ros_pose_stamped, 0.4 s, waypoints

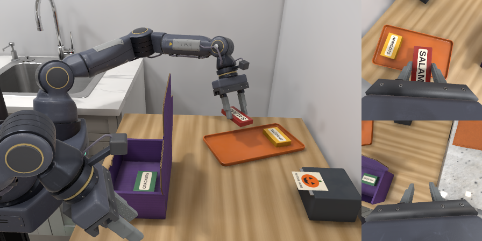R 428 -396 180, 52 19 -83, 35 -94 0, 40. L 666 177 97, 25 -43 -87, -86 -50 0, 50. Base. Camera 529 -783 596, -4 87 -48, 100 5 0
right_pose: {position: {x: 0.4277, y: -0.3963, z: 0.1802}, orientation: {x: -0.943, y: -0.170, z: -0.283, w: 0.052}}
right_gripper: {position: 0.0401}
left_pose: {position: {x: 0.6659, y: 0.1765, z: 0.0966}, orientation: {x: 0.838, y: -0.481, z: 0.224, w: 0.126}}
left_gripper: {position: 0.0495}
base: {forward: 0.0000, left: 0.0000, turn_left: 0.000}

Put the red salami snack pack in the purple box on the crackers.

right_pose: {position: {x: 0.4277, y: -0.3962, z: 0.1804}, orientation: {x: -0.943, y: -0.170, z: -0.283, w: 0.052}}
left_pose: {position: {x: 0.5010, y: 0.2010, z: 0.1210}, orientation: {x: 0.927, y: -0.278, z: 0.238, w: 0.076}}
left_gripper: {position: 0.0480}
base: {forward: -0.0002, left: 0.0000, turn_left: 0.000}
